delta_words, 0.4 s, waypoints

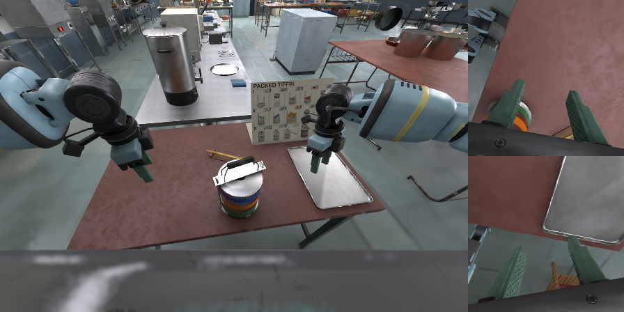R 284 407 319, 15 97 -20, 80 0 60, 52. L -235 343 254, 0 100 0, -38 0 92, 52. Base. Head 0 49. Camera 587, 0 75 66, 100 0 0

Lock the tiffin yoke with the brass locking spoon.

R left 53 down 28 away 34 tipnear 5 cw 35 tipright 2 L left 115 away 27 tipaway 0 B500500500 E500499
